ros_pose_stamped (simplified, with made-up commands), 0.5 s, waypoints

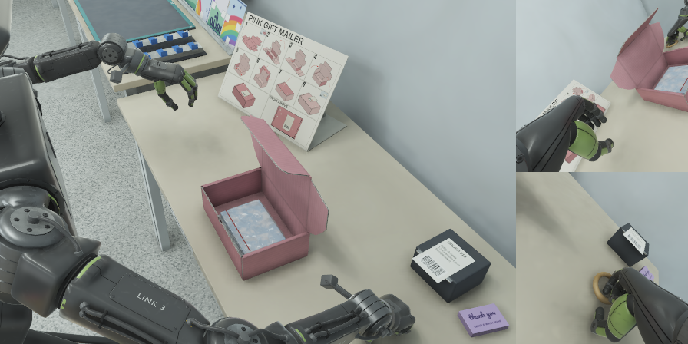R 612 -354 796, 1 0 -100, 95 30 1, 14, tips 17 27 106, 17 67 107, 6 44 74, -10 40 66, -21 39 60. L 433 343 1003, 28 -12 -95, -86 41 -31, 30, tips 15 -24 125, 21 -69 125, 4 -70 126, -12 -70 122, -28 -72 109. Base. Camera 149 -746 1733, 32 68 -66, 90 -43 -1
right_pose: {position: {x: 0.6122, y: -0.3537, z: 0.7956}, orientation: {x: 0.590, y: 0.807, z: 0.002, w: 0.004}}
right_gripper: {position: 0.0142}
right_thumb: {thumb_x: 0.0170, thumb_y: 0.0265, thumb_z: 0.1063}
right_index: {index_x: 0.0172, index_y: 0.0675, index_z: 0.1073}
right_middle: {middle_x: 0.0060, middle_y: 0.0440, middle_z: 0.0743}
right_ring: {ring_x: -0.0097, ring_y: 0.0400, ring_z: 0.0659}
right_little: {little_x: -0.0214, little_y: 0.0391, little_z: 0.0601}
left_pose: {position: {x: 0.4325, y: 0.3432, z: 1.0027}, orientation: {x: -0.529, y: 0.834, z: -0.129, w: 0.088}}
left_gripper: {position: 0.0304}
left_thumb: {thumb_x: 0.0151, thumb_y: -0.0241, thumb_z: 0.1246}
left_index: {index_x: 0.0206, index_y: -0.0692, index_z: 0.1250}
left_middle: {middle_x: 0.0040, middle_y: -0.0697, middle_z: 0.1256}
left_ring: {ring_x: -0.0121, ring_y: -0.0699, ring_z: 0.1215}
left_little: {little_x: -0.0276, little_y: -0.0720, little_z: 0.1092}
base: {forward: 0.0000, left: 0.0000, turn_left: 0.000}

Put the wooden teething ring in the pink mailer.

right_pose: {position: {x: 0.6121, y: -0.3539, z: 0.7934}, orientation: {x: 0.590, y: 0.807, z: 0.002, w: 0.004}}
right_gripper: {position: 0.0068}
right_thumb: {thumb_x: 0.0170, thumb_y: 0.0316, thumb_z: 0.1062}
right_index: {index_x: 0.0173, index_y: 0.0623, index_z: 0.1073}
right_middle: {middle_x: 0.0060, middle_y: 0.0440, middle_z: 0.0740}
right_ring: {ring_x: -0.0097, ring_y: 0.0400, ring_z: 0.0657}
right_little: {little_x: -0.0207, little_y: 0.0389, little_z: 0.0597}
left_gripper: {position: 0.0303}
left_thumb: {thumb_x: 0.0154, thumb_y: -0.0242, thumb_z: 0.1239}
left_index: {index_x: 0.0205, index_y: -0.0694, index_z: 0.1251}
left_middle: {middle_x: 0.0040, middle_y: -0.0696, middle_z: 0.1254}
left_ring: {ring_x: -0.0121, ring_y: -0.0698, ring_z: 0.1216}
left_little: {little_x: -0.0276, little_y: -0.0718, little_z: 0.1092}
base: {forward: 0.0000, left: 0.0001, turn_left: 0.000}
